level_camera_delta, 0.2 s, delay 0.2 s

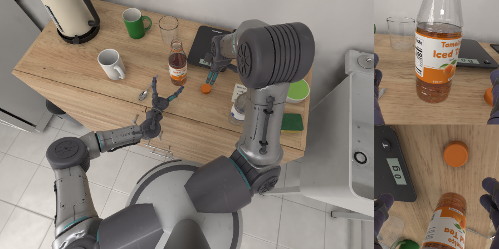R 89 547 405, -4 95 30, -34 27 -90, 70, tips 0 -41 96, 8 40 97, -8 40 97. L -65 571 368, 31 0 95, 95 -1 -31, 83, tips 0 50 96, 8 -50 97, -8 -49 97. Camera 678, 0 93 36, 100 0 0

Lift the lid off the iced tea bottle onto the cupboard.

done
